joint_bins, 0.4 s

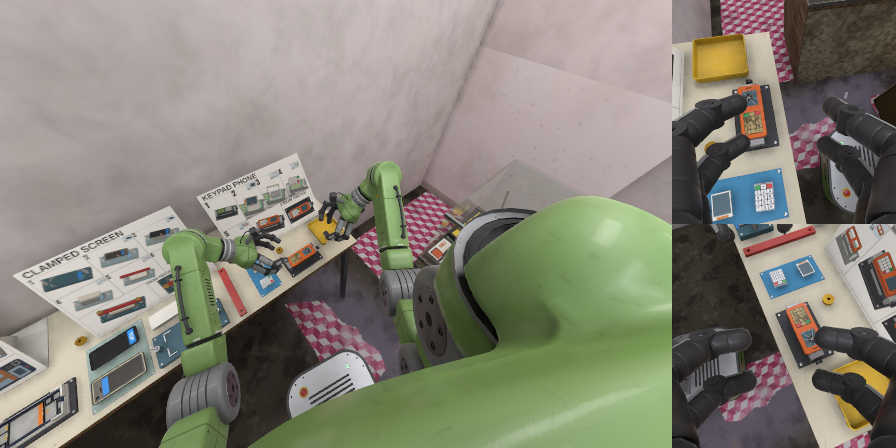R joints 23 -18 72 54 104 -146 61, 485 -190 255, 12 67 -73, 98 -18 0, 43, tips 18 -30 131, 18 29 130, -18 29 130, -18 -30 131. L joints -5 -11 52 69 89 -125 61, 482 -19 232, 0 -71 -71, -100 0 0, 57, tips 18 37 146, 18 -37 147, -18 -37 147, -18 37 147. Torso joints 845. Base. Camera 98 -34 862, 52 -26 -81, -45 -89 0

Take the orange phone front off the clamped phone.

128 127 128 129 128 128 128 87 128 128 128 128 128 128 128 128 128 128 128 128 128 127 128 128 129 128 128 117 128 128 128 128 128 128 128 128 128 128 128 128 128 148 46 147
